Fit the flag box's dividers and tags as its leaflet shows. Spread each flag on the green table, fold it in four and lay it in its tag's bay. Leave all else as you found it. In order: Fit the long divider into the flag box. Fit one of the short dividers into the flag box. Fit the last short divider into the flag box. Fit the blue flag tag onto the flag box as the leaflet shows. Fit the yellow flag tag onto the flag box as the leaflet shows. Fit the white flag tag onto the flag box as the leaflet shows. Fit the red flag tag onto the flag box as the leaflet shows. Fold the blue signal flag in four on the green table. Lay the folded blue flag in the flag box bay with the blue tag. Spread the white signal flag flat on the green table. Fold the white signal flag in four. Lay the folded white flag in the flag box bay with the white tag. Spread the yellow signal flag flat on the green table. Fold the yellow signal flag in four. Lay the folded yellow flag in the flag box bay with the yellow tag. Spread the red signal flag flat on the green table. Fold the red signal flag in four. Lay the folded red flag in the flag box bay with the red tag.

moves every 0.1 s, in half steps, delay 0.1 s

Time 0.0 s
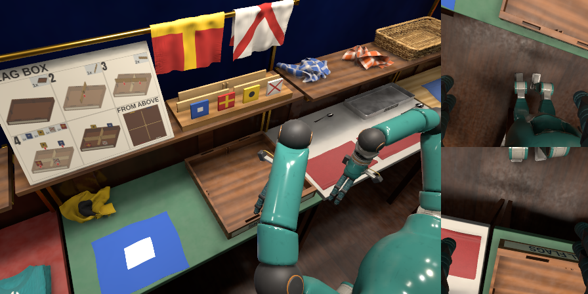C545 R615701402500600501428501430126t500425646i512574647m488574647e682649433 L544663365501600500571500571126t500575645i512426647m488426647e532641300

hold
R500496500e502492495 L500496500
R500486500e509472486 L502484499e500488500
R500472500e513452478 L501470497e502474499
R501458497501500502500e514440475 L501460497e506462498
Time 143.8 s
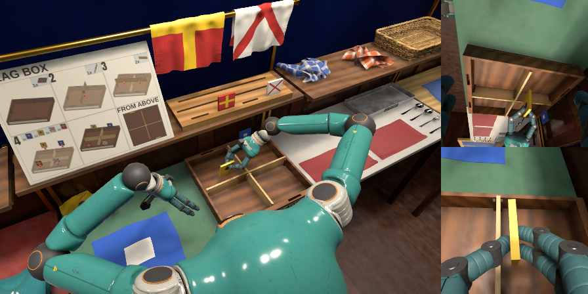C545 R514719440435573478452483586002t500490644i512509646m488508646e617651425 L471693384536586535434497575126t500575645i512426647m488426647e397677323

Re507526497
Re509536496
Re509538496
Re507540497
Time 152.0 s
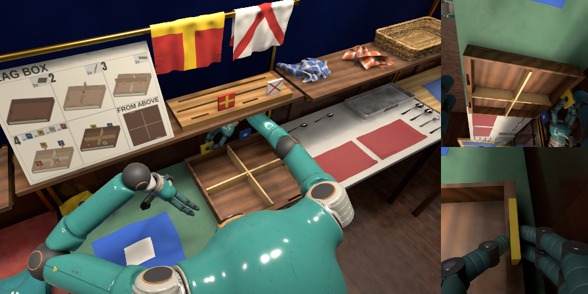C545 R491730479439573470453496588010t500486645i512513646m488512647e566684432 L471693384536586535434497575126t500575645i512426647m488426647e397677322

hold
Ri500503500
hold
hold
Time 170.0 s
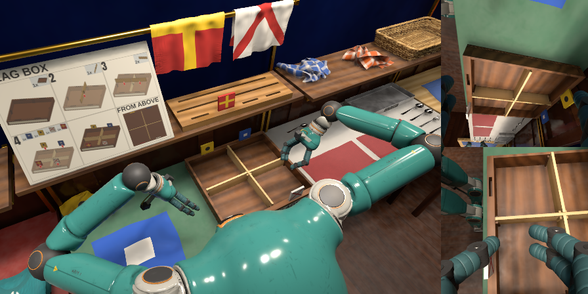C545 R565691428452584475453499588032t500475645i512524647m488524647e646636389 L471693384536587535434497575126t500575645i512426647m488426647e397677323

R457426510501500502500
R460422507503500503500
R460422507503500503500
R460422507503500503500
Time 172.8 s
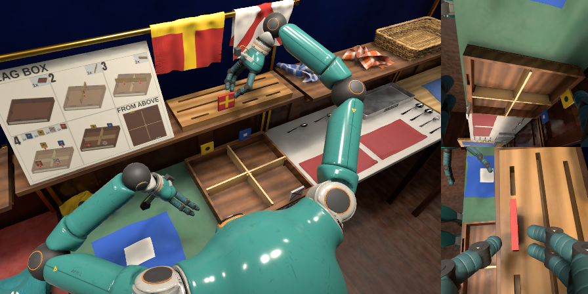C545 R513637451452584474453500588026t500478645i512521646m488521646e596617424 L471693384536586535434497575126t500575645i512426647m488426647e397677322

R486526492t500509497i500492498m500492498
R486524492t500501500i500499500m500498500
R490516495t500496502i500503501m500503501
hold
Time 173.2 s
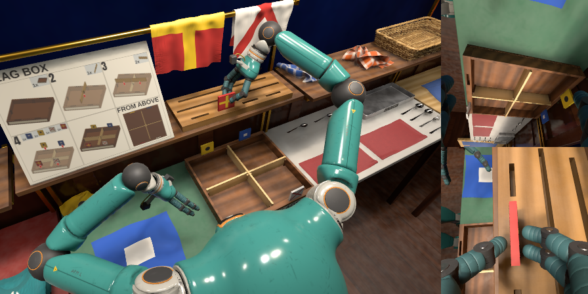C545 R510642450452584475453500588020t500481644i512518646m488518646e596619424 L471693384536586535434497575126t500575645i512426647m488426647e397677322

Rt500497501
hold
Rt500504500i500496500m500496500
Rt500505500
Rt500505500i500495500m500495500
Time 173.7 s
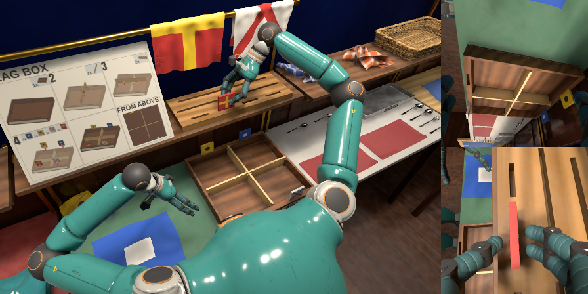C545 R510642450452584475453500588020t500481645i512518646m488518647e596619424 L471693384536586535434497575126t500575645i512426647m488426647e397677322

Rt500505500i500496500m500495500
Rt500505500i500496500m500495500
Rt500505500i500495500m500495500
Rt500505500i500495500m500495500
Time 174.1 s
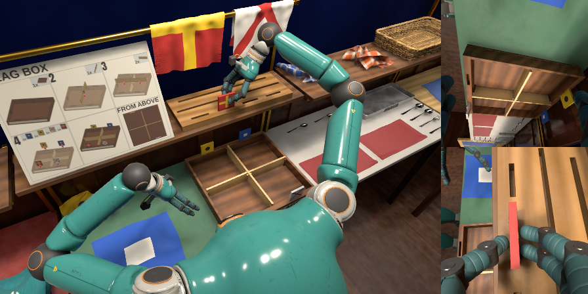C545 R510642450452584475453500588009t500487645i512513646m488512647e596619424 L471693384536586535434497575126t500575645i512426647m488426647e397677322

Rt500505500i500495500m500495500
Rt500499500i500498500m500499500
Rt500510496i500493497m500492497
Rt500520489i500485493m500485493
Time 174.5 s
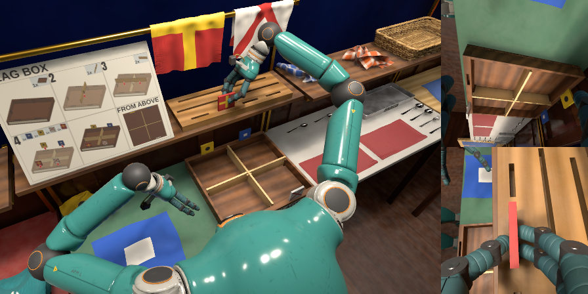C545 R510642450452584475453500588005t500488646i512510647m488510647e596619424 L471693384536586535434497575126t500575645i512426647m488426647e397677322

Rt500528483i500480489m500479489
Rt500526484
Ri500479490m500479489
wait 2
R502480499
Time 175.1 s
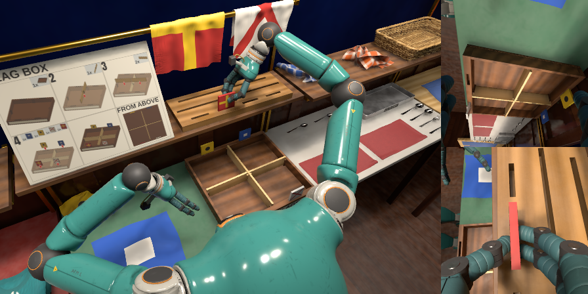C545 R510642450452584475453500588002t500491645i512510646m488509646e596619424 L471693384536586535434497575126t500575645i512426647m488426647e397677322

R505462496
R518460485
R534470472503500501500e539488479
R552482458506500504500
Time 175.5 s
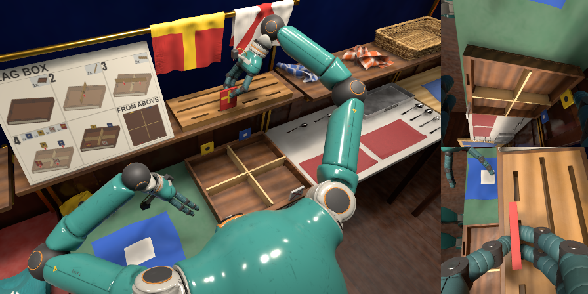C545 R513634447451584475453499588002t500491644i512510646m488509646e599616422 L471693384536586535434497575126t500575645i512426647m488426647e397677322

R564494449508498503500
R567510452508498503500
R564524460505498502500
R559544471
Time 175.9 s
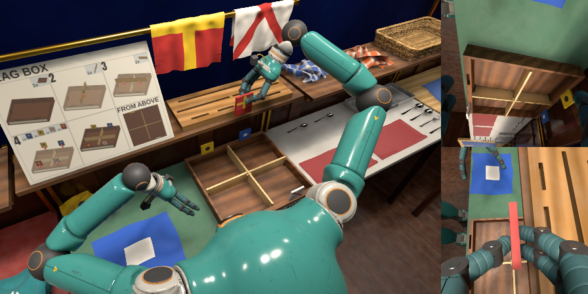C545 R527636437449584480452492588002t500491644i512510646m488509646e616620415 L471693383536586535434497575126t500575645i512426647m488426647e397677322

R557556480501498502500
R556564485
R557564487
R555568492
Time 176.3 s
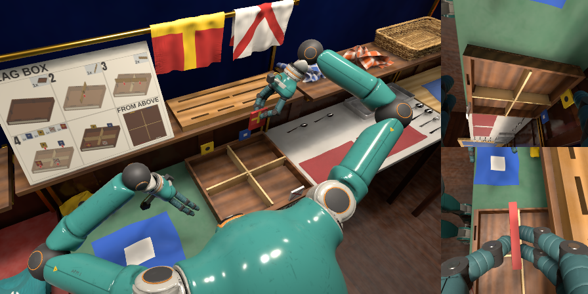C545 R540649433449583480452491587002t500491644i512510646m488509646e630627408 L471693384536586535434497575126t500575645i512426647m488426647e397677323

R551570498
R547572505499500498500
R546572508
R547572510499500498500
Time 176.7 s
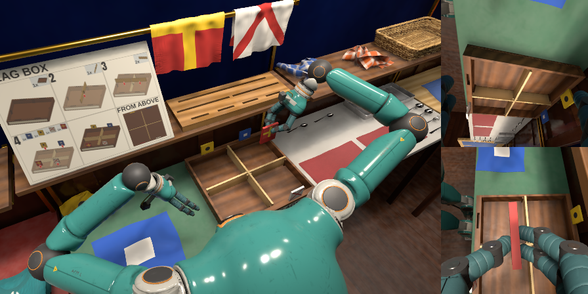C545 R550664433449583479452492587002t500491644i512510646m488509646e638632401 L471693384536586535434497575126t500575645i512426647m488426647e397677323

R547574510
R545574511497500499500
R545574511
R547572510499500498500
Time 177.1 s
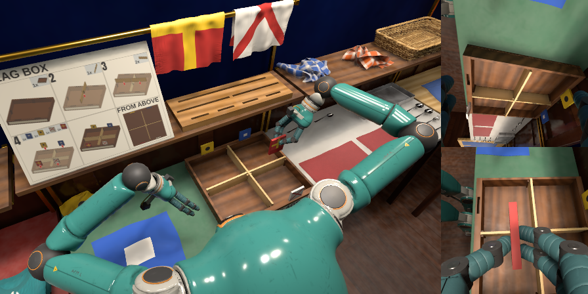C545 R560680435449583477451494587002t500491644i512510646m488509646e642634395 L471693384536586535434497575126t500575645i512426647m488426647e397677323

R547572510499500498500e513514484
R549570509499500496500
R550568508
R550564507497502497500
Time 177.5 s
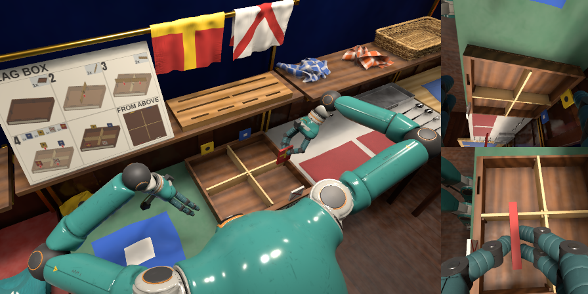C545 R571696437451584476451496587002t500491644i512510646m488509646e645636392 L471693384536586535434497575126t500575645i512426647m488426647e397677323

R545556506
R536544503
R527532503499500498500
R514516503
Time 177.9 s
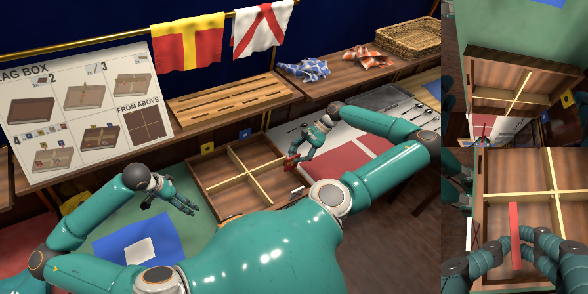C545 R579706438451584475452498587002t500491644i512510646m488509646e646637391 L471693384536586535434497575126t500575645i512426647m488426647e397677323

R504506500
hold
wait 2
B499502500
B498507500
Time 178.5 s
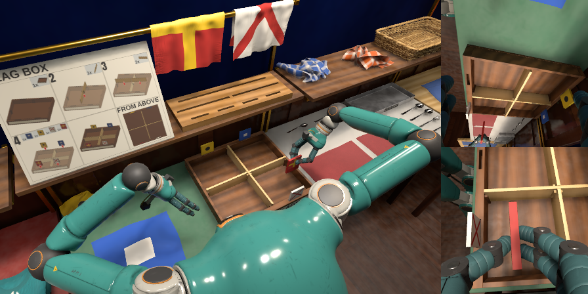C545 R579706438452584475451498587002t500491644i512510646m488509646e645637390 L471693384536586535434497575126t500575645i512426647m488426647e397677322

B496512500
B494517500
R497498499t500525486i500479489m500478489 B492522500
B491526500
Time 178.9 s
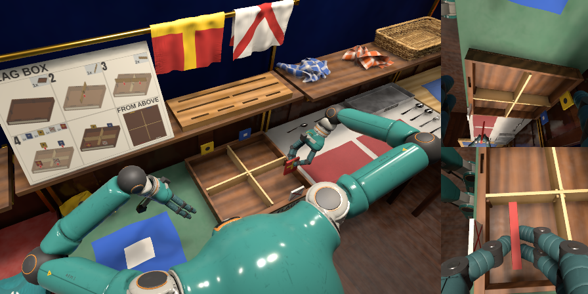C545 R574706432451584475451498587002t500491645i512510646m488509646e641637385 L466693378536587535434497575126t500575645i512426647m488426647e392677317

B490529500
B489532500
B488534500
B488536501
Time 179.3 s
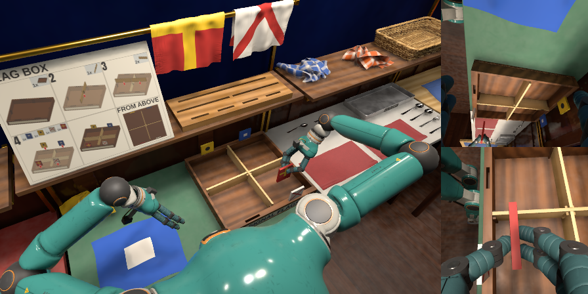C545 R566706423451584475451498587002t500491645i512509646m488509646e631637374 L458693369536587535434497575126t500575645i512426647m488426647e383677306

B487537501
B487537500
B487537500
B488536500
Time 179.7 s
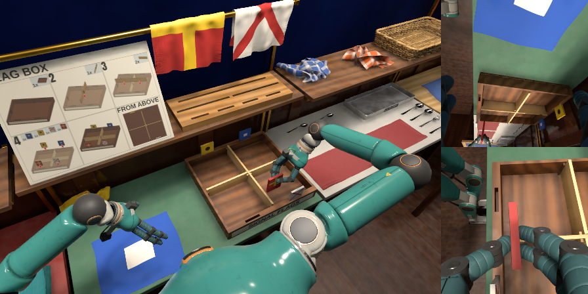C545 R555706410452584475451498587002t500491645i512509646m488509646e620637362 L446693356536586535434497575126t500575645i512426647m488426647e371677293

B488534500
B489531500
B490528500
B492525500
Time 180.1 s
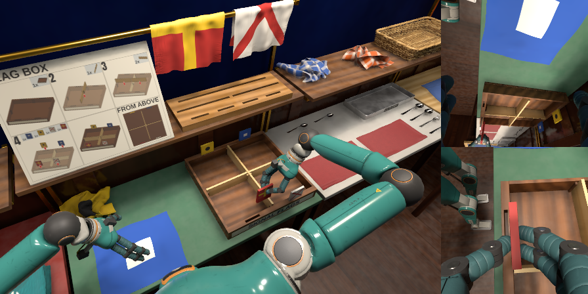C545 R544706399452584475451498587002t500491645i512509646m488509646e610637351 L436693344536586535434497575126t500575645i512426647m488426647e362677282

B493521500
B494517500
B496512500
B498507500
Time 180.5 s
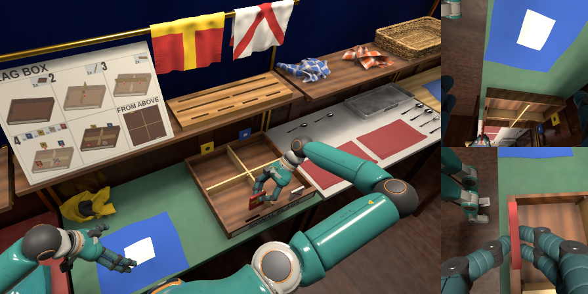C545 R538706392452584475451498587002t500491645i512509646m488509646e604637345 L430693338536586535434497575126t500575645i512426647m488426647e356677276

hold
hold
hold
hold
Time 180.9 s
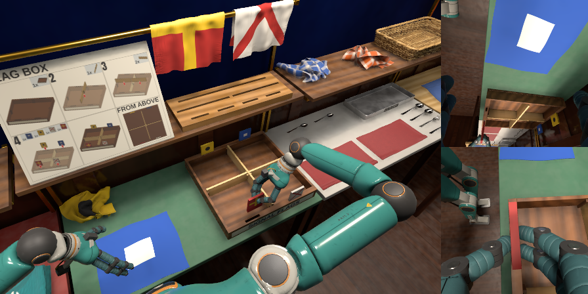C545 R538706392452584475451498587002t500491645i512509646m488509646e604637345 L429693337536586535434497575126t500575645i512426647m488426647e356677276

hold
hold
hold
R500520500
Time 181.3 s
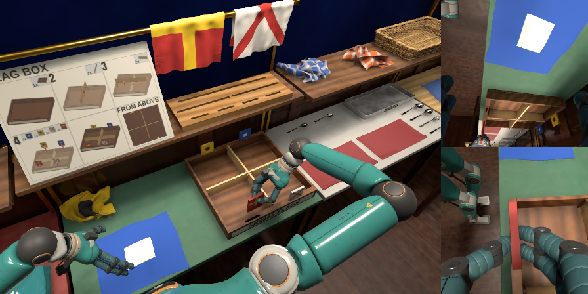C545 R538706392452584475451498587002t500491645i512509646m488509646e604637345 L429693337536586535434497575126t500575645i512426647m488426647e356677276

R502540499
R502548499
R501548502
R501548502
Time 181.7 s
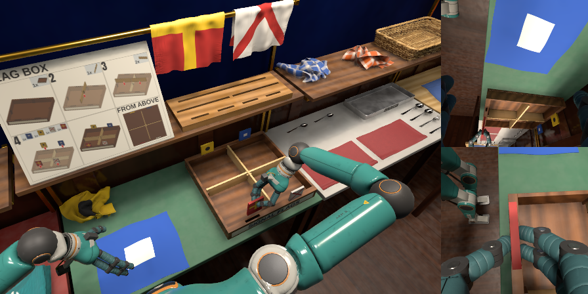C545 R538714391452584475451498587002t500491645i512509646m488509646e603637348 L429693337536586535434497575126t500575645i512426647m488426647e356677276

R502544499
R502526499
R500508500
hold
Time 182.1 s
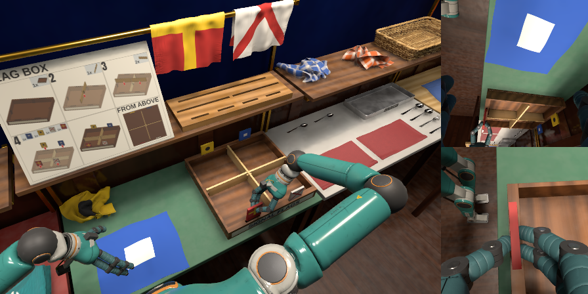C545 R538722391451584475451498587002t500491645i512509646m488509646e601637350 L429693337536586535434497575126t500575645i512426647m488426647e356677276

hold
R500502500
R500504500500502500500
R500504500501502502500
R500506500
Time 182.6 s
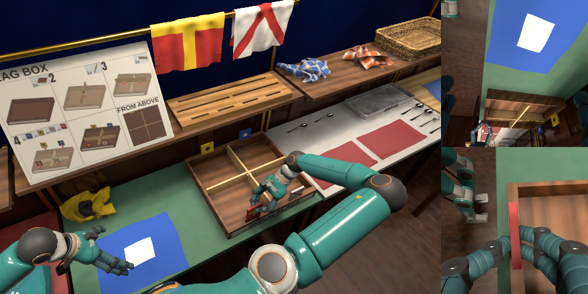C545 R538722392451584475452498588002t500491645i512509646m488509646e601637350 L429693337536586535434497575126t500575645i512426647m488426647e356677276

R500508500
R501508502501502502500
R501508502
R502508499
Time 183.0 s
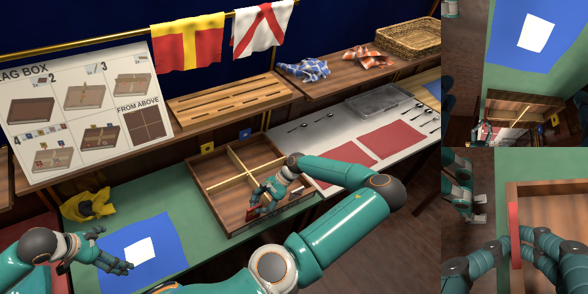C545 R538724392450583476453496588002t500491645i512509646m488509646e601637350 L429693337536586535434497575126t500575645i512426647m488426647e356677276

R500508500
R500508500
R500510500
R500508500
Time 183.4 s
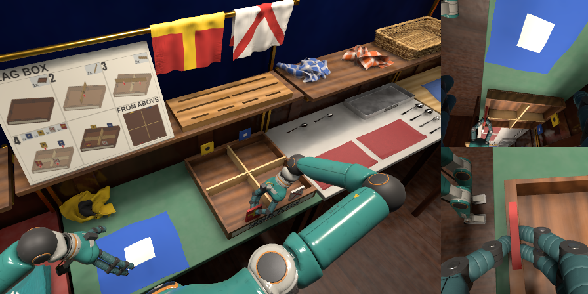C545 R538726392450583476453496588002t500491645i512509646m488509646e601637351 L429693337536586535434497575126t500575645i512426647m488426647e356677276

R500508500
R500508500
R500510500
R500510500
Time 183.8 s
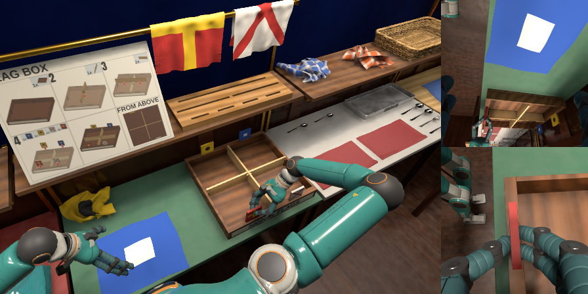C545 R538727392449583476453496588002t500491645i512509646m488509646e600638352 L429693337536586535434497575126t500575645i512426647m488426647e356677276

R501508502
R501508502
R500508500t500524487m500478488
R500508500
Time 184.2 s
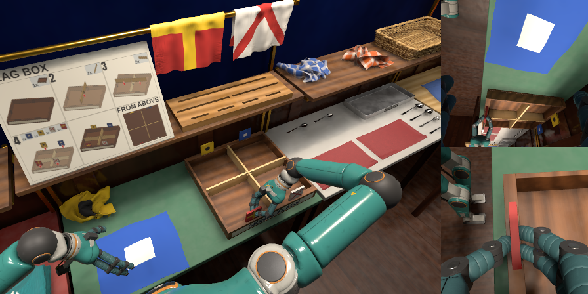C545 R538729392450583476453496588002t500491645i512509646m488509646e599638353 L429693337536586535434497575126t500575645i512426647m488426647e356677276

R500508500
R500510500
R500500500
hold
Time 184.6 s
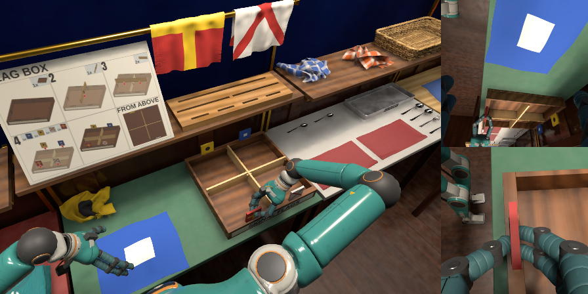C545 R538730392449583476453496588002t500490645i512509646m488509646e599638353 L429693337536586535434497575126t500575645i512426647m488426647e356677276

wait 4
Rt500523487i500480490m500479489
Rt500512495i500490496m500490496
Rt500499500i500500501m500500501
Rt500498500i500501500m500501500
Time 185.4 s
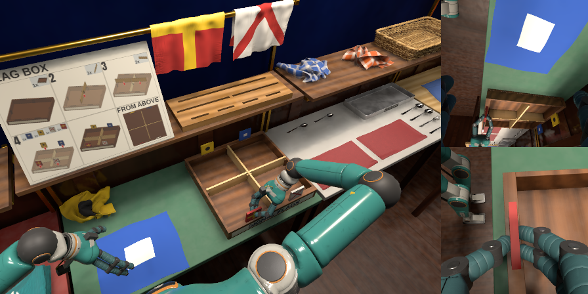C545 R538730392449583476453496588004t500489645i512510647m488510647e599638353 L429693337536586535434497575126t500575645i512426647m488426647e356677276

Rt500498500i500503500m500502500
R499502498t500497499i500504499m500504499
Rt500491500i500509500m500509500
Rt500489500i500510500m500511500
